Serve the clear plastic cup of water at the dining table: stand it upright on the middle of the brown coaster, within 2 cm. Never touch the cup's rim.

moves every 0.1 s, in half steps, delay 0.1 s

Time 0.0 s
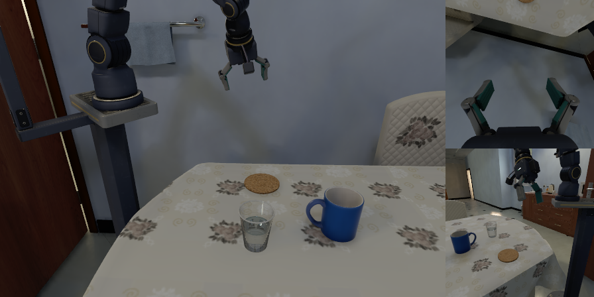C527 R515555460514589543403521488096e454452439

hold
R498504494497498500500
R495510484495496496500
R492522466488494494500
R489536444481490491500
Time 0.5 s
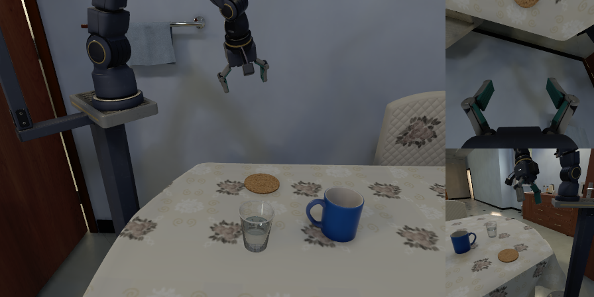C527 R514558455515591539404523484096e454452438

R484546427476488488500
R480554418472486486500
R477556415471484487500
R476556413468484487500
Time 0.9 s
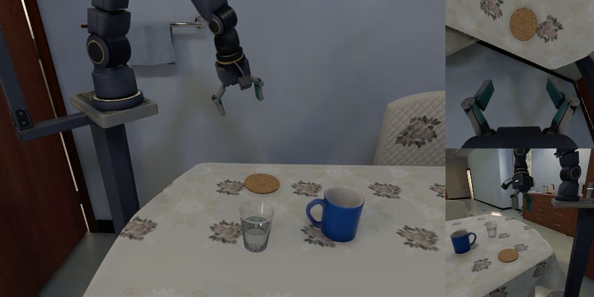C527 R511568440520595525408527471096e456453435

R476556413469486485500
R476556413469486485500
R476554413468484487500
R476552416468484487500
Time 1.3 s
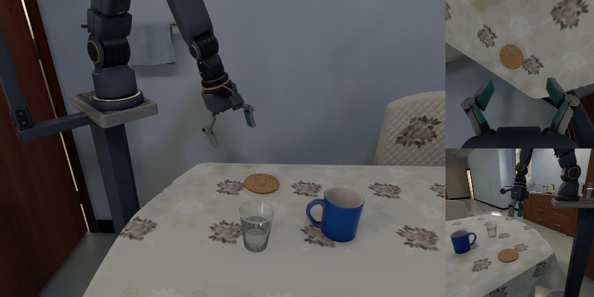C527 R505582419530595503417528452096e459459420

R476550421469484485500
R478546427469484485500
R480544433469486485500
R483540436471486487500
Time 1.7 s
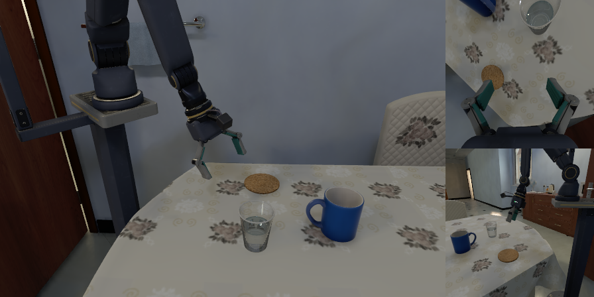C527 R500593402541590486427523436096e457470399

R483536440471484487500
R484532447471484484500
R488526457471486484500
R491520464471486487500
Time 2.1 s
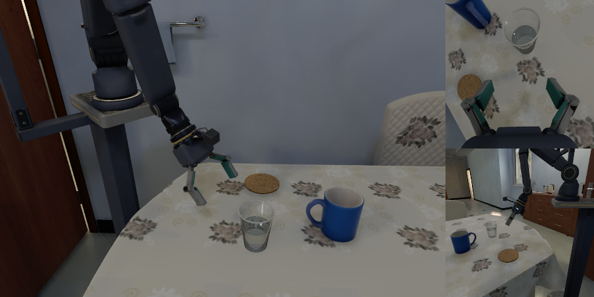C527 R497599391551582474436516425096e455480389

R493516473471486487500
R496510481469486485500
R497504490476488488500
R500500497484492492500
